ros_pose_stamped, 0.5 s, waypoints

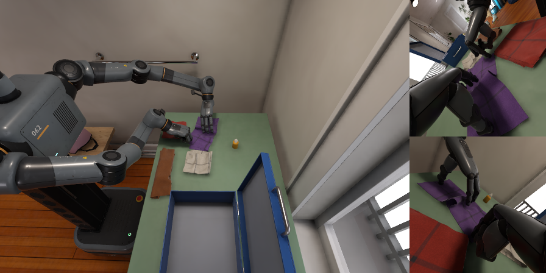R 523 217 15, 20 -2 -98, 98 -7 20, 0, tips 24 44 81, 23 46 123, 6 44 75, -13 40 67. L 627 333 21, 17 -13 -98, 11 99 -11, 96, tips 17 9 122, 29 -106 123, 6 -107 125, -18 -107 121. Base. Camera 665 -450 825, -5 65 -76, 100 5 -2
right_pose: {position: {x: 0.5225, y: 0.2173, z: 0.0147}, orientation: {x: 0.728, y: 0.678, z: 0.069, w: 0.075}}
right_gripper: {position: 0.0000}
right_thumb: {thumb_x: 0.0240, thumb_y: 0.0443, thumb_z: 0.0806}
right_index: {index_x: 0.0234, index_y: 0.0459, index_z: 0.1231}
right_middle: {middle_x: 0.0056, middle_y: 0.0437, middle_z: 0.0750}
right_ring: {ring_x: -0.0131, ring_y: 0.0400, ring_z: 0.0672}
left_pose: {position: {x: 0.6266, y: 0.3329, z: 0.0206}, orientation: {x: 0.048, y: 0.993, z: -0.059, w: 0.089}}
left_gripper: {position: 0.0960}
left_thumb: {thumb_x: 0.0174, thumb_y: 0.0086, thumb_z: 0.1218}
left_index: {index_x: 0.0291, index_y: -0.1059, index_z: 0.1232}
left_middle: {middle_x: 0.0056, middle_y: -0.1071, middle_z: 0.1247}
left_ring: {ring_x: -0.0180, ring_y: -0.1068, ring_z: 0.1211}
base: {forward: 0.0000, left: 0.0000, turn_left: 0.000}

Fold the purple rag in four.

right_pose: {position: {x: 0.5253, y: 0.2014, z: 0.0127}, orientation: {x: 0.727, y: 0.679, z: 0.066, w: 0.074}}
right_thumb: {thumb_x: 0.0239, thumb_y: 0.0445, thumb_z: 0.0807}
right_index: {index_x: 0.0234, index_y: 0.0459, index_z: 0.1241}
right_middle: {middle_x: 0.0056, middle_y: 0.0439, middle_z: 0.0751}
right_ring: {ring_x: -0.0130, ring_y: 0.0400, ring_z: 0.0673}
left_pose: {position: {x: 0.6270, y: 0.3322, z: 0.0185}, orientation: {x: 0.048, y: 0.993, z: -0.063, w: 0.090}}
left_thumb: {thumb_x: 0.0186, thumb_y: 0.0069, thumb_z: 0.1227}
left_index: {index_x: 0.0292, index_y: -0.1059, index_z: 0.1231}
left_middle: {middle_x: 0.0056, middle_y: -0.1063, middle_z: 0.1243}
left_ring: {ring_x: -0.0178, ring_y: -0.1070, ring_z: 0.1211}
